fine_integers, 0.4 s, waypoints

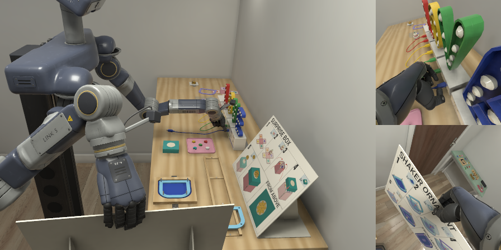R 266 -568 1221, -5 9 -99, 46 -88 -11, 0, tips 18 46 123, 20 59 125, 3 53 124, -11 47 119, -28 54 110. L 653 358 907, 44 -4 -90, 2 -100 5, 10, tips 17 -30 107, 18 -64 108, 6 -44 72, -10 -41 62, -22 -40 56. Base. Camera 338 -1001 1667, 7 88 -47, 100 -6 4
26602,-56788,122113,-29494,-7247,427,0,1753,4571,12260,2029,5860,12533,304,5290,12428,-1137,4740,11946,-2798,5373,10958,65292,35802,90662,30142,426,7026,968,1683,-2951,10656,1754,-6437,10778,616,-4402,7177,-1007,-4051,6189,-2197,-3990,5627,0,0,0

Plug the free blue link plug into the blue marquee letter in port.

26501,-56766,122239,-29500,-7249,413,0,1072,7611,10414,1941,3260,11232,430,4431,11957,-1075,4289,11708,-2747,5319,10956,61612,36116,94123,28696,-5951,6611,956,1656,-2951,10647,1774,-6352,10816,645,-4321,7371,-1007,-4051,6497,-2147,-4000,5801,-2,0,1
